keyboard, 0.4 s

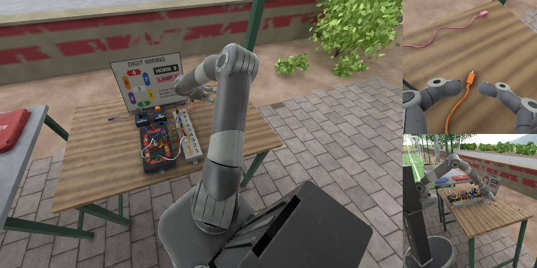R -1 683 849, 32 71 63, 93 -9 -37, 24, tips 0 -25 158, 30 124 157, 0 23 160, -30 125 157. Base. Head -41 53. Camera 1560, 0 80 60, 100 0 0

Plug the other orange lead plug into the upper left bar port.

> d9 f32 w11 e13
